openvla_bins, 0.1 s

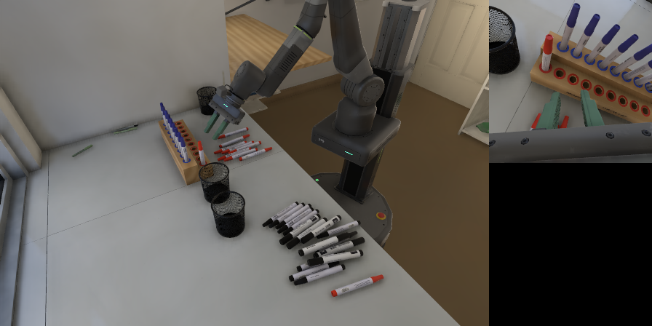R -111 -101 994, -56 79 26, -74 -62 27, 28. Base. Camera 1503, -4 -76 -65

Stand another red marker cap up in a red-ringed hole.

127 126 129 133 129 132 66 128 128 128
